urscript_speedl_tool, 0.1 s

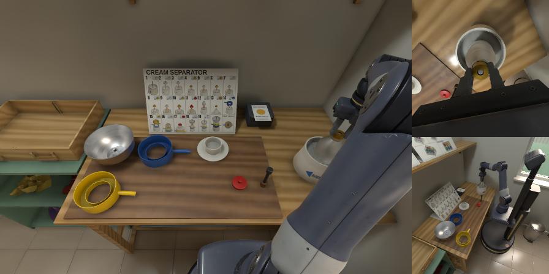R 451 464 437, 0 100 0, 93 1 -38, 31. Base. Head 0 48. Camera 680, 0 74 67, 100 0 0

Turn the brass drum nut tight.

speedl(in_tool([0.000, 0.004, 0.000, 0.00, 0.00, 0.00]), a=5)
rq_move(157)
set_base([0.000, 0.000, 0.00])
set_head([0.00, 0.00])
